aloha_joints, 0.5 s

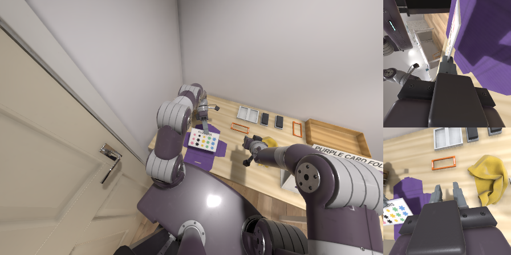R joints -22 -13 77 94 5 -22 2, 449 -37 934, 66 24 -71, 28 -96 -6, 30. L joints 17 49 48 41 -156 -98 -86, 382 192 893, -62 -60 -51, 52 17 -84, 2. Torso joints 711. Base. Camera 1 39 1573, 44 30 -84, 56 -83 0
[0.290, 0.847, 0.844, 0.723, -2.730, -1.702, -1.504, 0.02, -0.389, -0.234, 1.339, 1.635, 0.081, -0.380, 0.043, 0.31, 0.711, 0.000, 0.000, 0.000]

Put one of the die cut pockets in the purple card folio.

[0.278, 0.914, 0.823, 0.692, -2.747, -1.687, -1.517, 0.00, -0.389, -0.234, 1.339, 1.634, 0.078, -0.379, 0.045, 0.31, 0.711, 0.000, 0.000, 0.000]
